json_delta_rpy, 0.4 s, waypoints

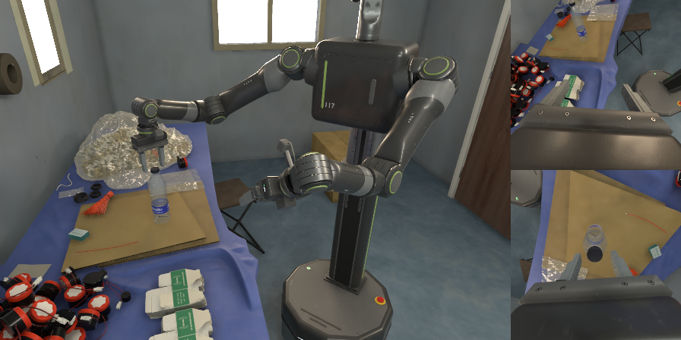R 526 -545 247, 0 0 -100, 98 -20 0, 55. L 597 -35 326, -20 -72 -67, -87 45 -22, 100. Camera 1209 372 786, -73 -51 -46, -57 82 0

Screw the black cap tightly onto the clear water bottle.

{"right": {"position": {"x": -20.7, "y": 13.9, "z": 39.3}, "rotation": {"roll": -5.8, "pitch": -8.1, "yaw": 0.5}}, "left": {"position": {"x": 0.6, "y": 0.1, "z": -0.2}, "rotation": {"roll": 0.0, "pitch": 0.2, "yaw": 0.1}}}
